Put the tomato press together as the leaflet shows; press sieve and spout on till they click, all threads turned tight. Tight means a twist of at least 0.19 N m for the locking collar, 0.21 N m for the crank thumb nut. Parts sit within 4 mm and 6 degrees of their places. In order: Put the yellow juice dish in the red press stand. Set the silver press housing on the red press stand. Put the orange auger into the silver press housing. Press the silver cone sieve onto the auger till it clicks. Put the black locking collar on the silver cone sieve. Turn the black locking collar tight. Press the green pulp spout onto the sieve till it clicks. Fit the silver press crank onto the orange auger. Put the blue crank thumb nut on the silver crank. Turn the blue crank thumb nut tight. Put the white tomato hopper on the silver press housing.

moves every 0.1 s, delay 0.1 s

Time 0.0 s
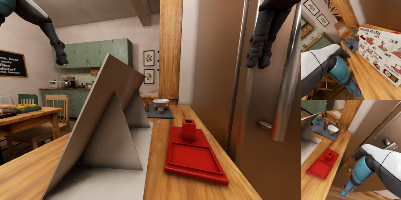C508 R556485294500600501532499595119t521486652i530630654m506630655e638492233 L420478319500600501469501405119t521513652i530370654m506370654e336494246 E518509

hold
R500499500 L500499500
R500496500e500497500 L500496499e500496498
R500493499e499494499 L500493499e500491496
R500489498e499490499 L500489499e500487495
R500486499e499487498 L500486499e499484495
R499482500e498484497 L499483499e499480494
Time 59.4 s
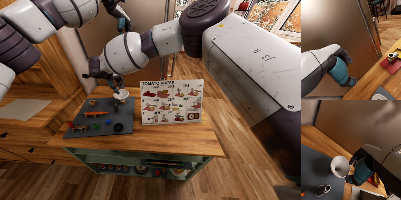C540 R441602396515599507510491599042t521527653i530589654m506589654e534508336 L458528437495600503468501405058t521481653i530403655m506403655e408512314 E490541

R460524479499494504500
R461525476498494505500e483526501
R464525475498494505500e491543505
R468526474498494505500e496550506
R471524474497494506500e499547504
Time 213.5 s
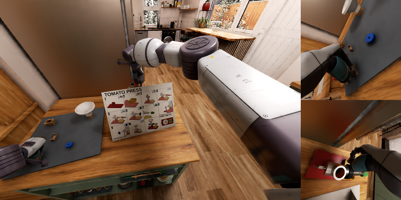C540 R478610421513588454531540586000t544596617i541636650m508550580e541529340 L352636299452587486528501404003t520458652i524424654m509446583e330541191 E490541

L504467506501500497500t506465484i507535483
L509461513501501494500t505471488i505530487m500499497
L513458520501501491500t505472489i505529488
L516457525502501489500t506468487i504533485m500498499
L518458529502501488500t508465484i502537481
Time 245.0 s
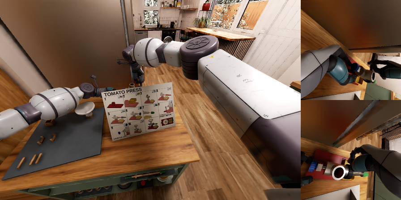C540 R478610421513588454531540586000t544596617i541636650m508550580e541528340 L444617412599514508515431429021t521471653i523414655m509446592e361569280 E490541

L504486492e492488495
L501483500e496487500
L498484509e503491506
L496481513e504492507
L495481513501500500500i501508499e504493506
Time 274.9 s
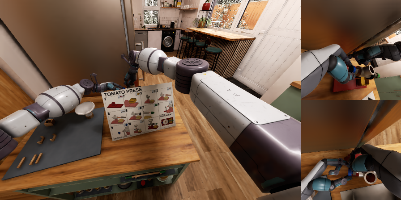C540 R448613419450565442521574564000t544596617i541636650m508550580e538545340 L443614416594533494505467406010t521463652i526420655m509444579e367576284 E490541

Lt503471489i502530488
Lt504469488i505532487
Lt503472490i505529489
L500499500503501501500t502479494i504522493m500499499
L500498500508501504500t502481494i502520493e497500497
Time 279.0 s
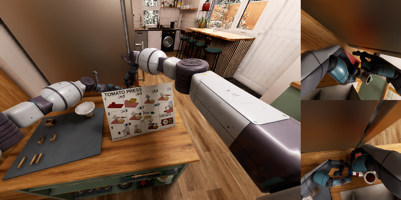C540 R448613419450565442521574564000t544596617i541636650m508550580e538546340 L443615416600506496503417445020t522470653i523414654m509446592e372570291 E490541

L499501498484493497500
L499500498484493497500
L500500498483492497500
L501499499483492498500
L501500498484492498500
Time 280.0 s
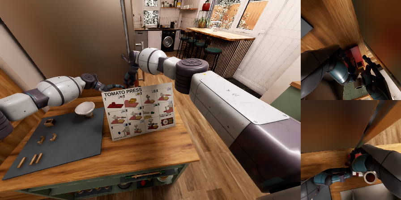C540 R448613419450565442521574564000t544596617i541636650m508550580e538546340 L443614415596503526500400508020t522470653i523414654m509446593e370559293 E490541

hold
L500500500500500500500
hold
hold
Li499498500
Lt500497500i500501500
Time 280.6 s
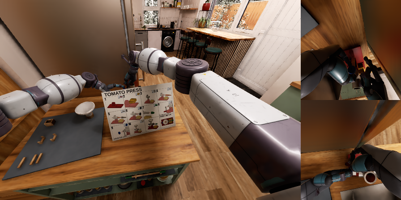C540 R448613419450565442521574564000t544596617i541636650m508550580e538546340 L443614416595505530501401516020t522470653i523413654m509446593e370557293 E490541

Lt500496500i500502500
hold
Lt499497500i500503500
Lt499501500i500502501
Li500502501
Li500504500
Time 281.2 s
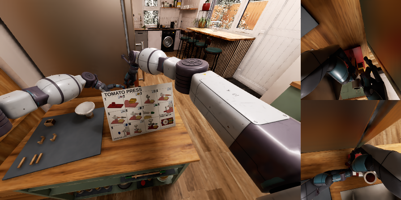C540 R448613419450565442521574564000t544596617i541636650m508550580e538546340 L443614416595505530501401516016t521467653i523416655m509446593e370557293 E490541

Lt500501500i500506500
Lt500499500i500502500
Lt501485497i502515496m500500498
Lt503474493i504524492m500501496
Lt503472491i505527490
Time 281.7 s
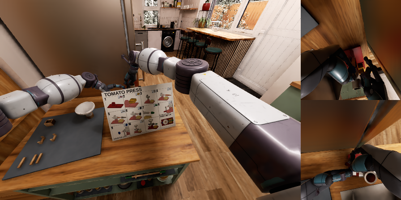C540 R448613419450565442521574564000t544596617i541636650m508550580e538546340 L443614415595506530501401516013t521466653i523420655m509445592e370557293 E490541

Lt503471490i505529489m500500496
Li505530489m500500496
L499500501504502500500t504471490i505531488m500500496
L499501501511506499500m500500496
L499502501515508499500m500500496e499509497
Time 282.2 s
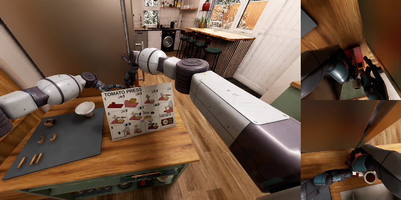C540 R448613419450565442521574564000t544596617i541636650m508550580e538546340 L443614416596504528501401512011t521464653i523420655m509446585e370558293 E490541

L499502501516508500500m500500496
L499500502517508501500m500500496
L499500502517508501500t503477493i504524492
L499500502516508502500t502484496i503518495m500499497
L499500501516508502500
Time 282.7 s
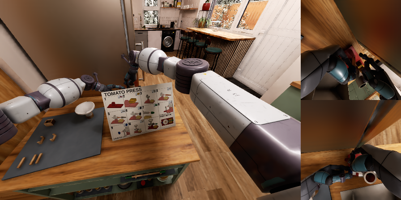C540 R448613419450565443521574564000t544596617i541636650m508550580e538545340 L443614416599500512502402481011t521465653i523420655m509446579e371563292 E490541

L499499502517508502500m500498499
L499501501516507503500
L500499501516507504500e500504499
L500499501517506504500
L500499501517505503500
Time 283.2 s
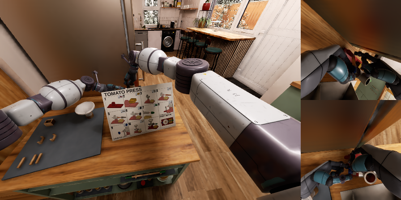C540 R448613419450565442521574564000t544596617i541636650m508550580e538545340 L443614416600505498503412452013t522465653i523420655m509444578e372568291 E490541

L499499501516505503500t501481495i503520494
L499498501516504504500t501483495i503518494
L500498501516504505500e497503495
Ri499500500 L500498500516505505500t501480494i504522493
L500497501517505505500t501481495i503521494
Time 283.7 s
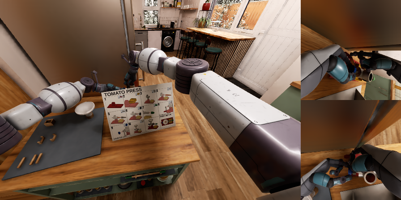C540 R448613419450565443521574564000t544596617i541636650m508550580e538546340 L443614416599515492504431428012t522464653i523420655m509444578e370571289 E490541

L499498500517504505500t501482495
L500497500516503506500t501478493i504524492
L500497500516503506500t501474492i505528490e494503494
Ri500501500 L500497500517503506500t502471490i506532488
L500496500517503506500t502467488i506535485
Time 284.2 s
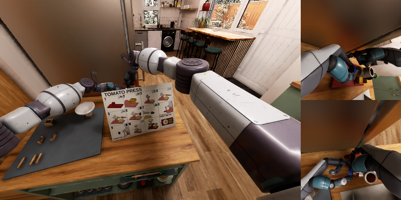C540 R448613419450565443521574564000t544596617i540636650m508550580e538545340 L443614416595529491505457410011t522464653i523420655m509444578e368574286 E490541

L500495499517502506500t503464486i506538483
L500495499512502504500
L500496499506501502500t506464485i504537483
Ri500499500 Li507536484
hold
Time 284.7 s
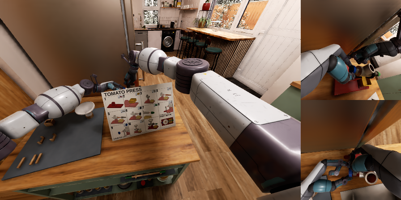C540 R448613419450565443521574564000t544596617i540637649m508550580e539545340 L443614416592539495505477403010t520463653i523421655m509444578e366577283 E490541

hold
L500499499500500500500
hold
L500499500
Ri499499501
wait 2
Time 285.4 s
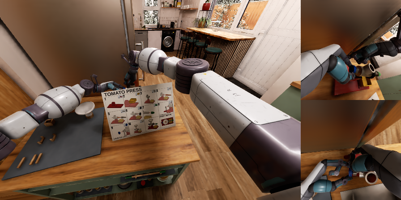C540 R448613419450565443521574564000t544596617i540637650m508550580e539545340 L444614416592538496505476403010t520463652i523421655m509444578e366576282 E490541

L500500500
Ri500499500
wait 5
Lt507465486
L500499500500500500500t506469489i506531487
L499499500495499498500t502487496i502514496
L498498500488498496500t499500500i499500500
L499498500485497495500t499500500i499500500
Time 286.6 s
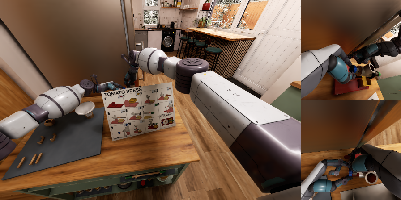C540 R448613419450565443521574564000t544596617i540636650m508550580e539545340 L443614416593537495506473404011t521463652i524421655m509444578e366576283 E490541

L499499501485497494500t500500499i500499500
L499501500485497494500t501500499
L499501500485497494500t501501499i500499499
L499501500485497494500t501505500i499495499m500501503e503491506
L500502499484496494500t502506501i500494499m500501507
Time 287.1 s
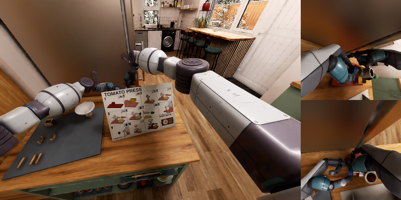C540 R448613419450565442521574564000t544596617i540636650m508550580e538545340 L443613416597524492507447416015t520466652i523418655m509444578e368573286 E490541

L500501499484495495500t501504501i499495500m500500507
L500502499485496495500i500499501m500500507
L499500499485496495500m500500507
L500502499485496496500t500499500m500500503
Ri500501500 L501501499485495497500m499500503
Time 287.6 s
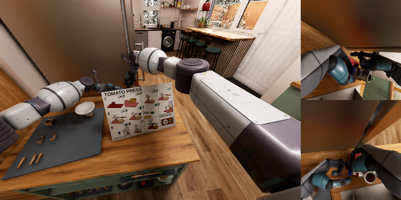C540 R448613419450565442521574564000t544596617i540636650m508550580e538545340 L443614416599512495506424435023t521472653i522412655m509445588e369570289 E490541

L501501499484495497500
L500500499484495496500m500500502e502491504
L501500499485494496500m500500502
L501501498485493496500m500501502
L500500498485492497500
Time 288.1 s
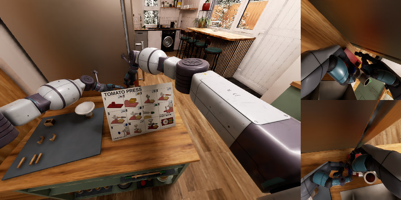C540 R448613419450565442521574564000t544596617i540637650m508550580e538545340 L443614416600504503505408460022t521471653i523413655m509445592e370566291 E490541

L500500498485492498500
L500499498485492498500
L501500498484492498500e499488502
L500499499484492498500
L500499499485492499500
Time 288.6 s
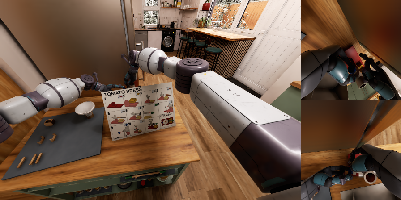C540 R448613419450565442521574564000t544596617i540637650m508550580e539545340 L443613415598502518504401489021t521471653i523413655m508446593e369562291 E490541

L500499499485493500500
L500499499490495500500
hold
hold
hold
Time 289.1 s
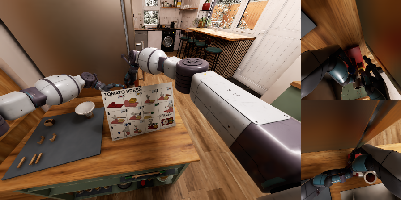C540 R448613419450565442521574564000t544596617i540637650m508550580e538545340 L443613415596505529502401510021t521471653i523413655m508446593e369558292 E490541

hold
Lt500498501i500504500
Lt500496501i500506500
Lt500496500i500507500
Lt500494500i500502500
Lt500495499
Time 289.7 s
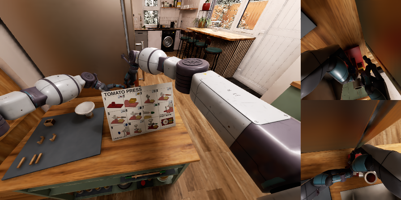C540 R448613419450565442521574564000t544596617i540637650m508550580e538545340 L443613415596505528502400510015t521467654i523418655m508446593e369558292 E490541

Lt500499500
Lt501490497i503516496m500500499
Lt502477492i505530490m500500496
Lt504464485i507541482
Lt504463485i507539483m500500496
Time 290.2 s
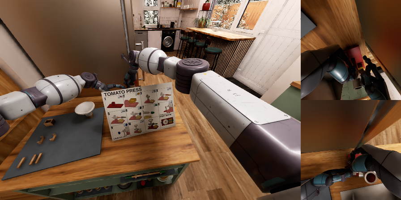C540 R448613419450565442521574564000t544596617i540637650m508550580e538545340 L443613415596505528502400510010t521464653i523420655m508446590e369558292 E490541

Lm500500496
Lm500500496
L500500500502501500500m500500496
L499501500508505499500
L499501501514508498500t505464486m500500496
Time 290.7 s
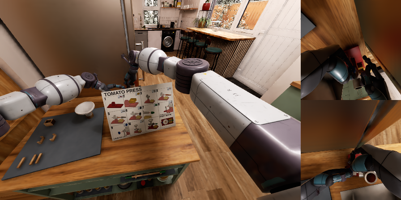C540 R448613419450565442521574564000t544596617i540637650m508550580e538545340 L443613415596504527503400507010t521463653i523420655m509446584e369558292 E490541

L499501502517508499500e500512497
L499501502517507501500m500500496
L500500501516508502500
L500500501516508502500m500499498
L500499502517507502500
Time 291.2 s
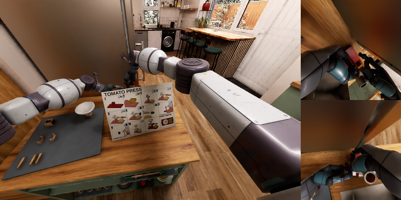C540 R448613419450565442521574564000t544596617i540637650m508550580e538545340 L443614415599500511503403477010t521463653i523420655m509446579e370564291 E490541

L499500501517507503500
L499499501517507503500
L500499501516506504500e500505498
L500500501516505504500
L500498500517505503500
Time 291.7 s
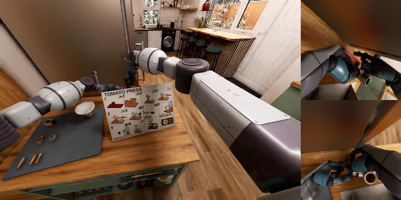C540 R448613419450565442521574564000t544596617i540637650m508550580e538545340 L443614416600505499504415448010t522463653i523420655m509445579e370569289 E490541

L500500500516504503500
L499499501516504504500
L500498500517504505500e496505495
L500499500517504505500
L500498500516504505500
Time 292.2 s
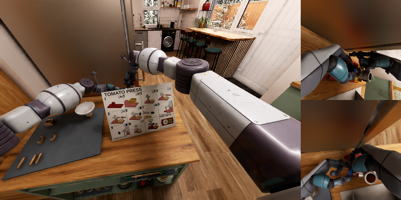C540 R448613419450565442521574564000t544596617i540637650m508550580e538545340 L443614416599514495505433426010t522463653i523420655m509445579e369573287 E490541

L500498500516504506500
L500498500517503506500
L500497500517503506500
L500497500516503506500
L500497500517502506500e496506493
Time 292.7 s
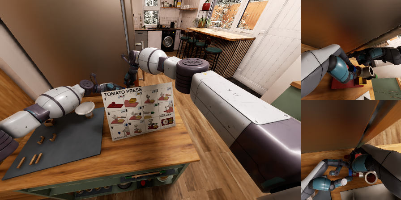C540 R448613419450565443521573564000t544596617i541637650m508550580e539545340 L443613416596528494505462408010t526463653i523420655m509445579e367577283 E490541

L500498500517501506500
Ri499499500 L500497499517501507500
L500497499517501507500t498464485
L500497500515501505500
L500498500508500503500
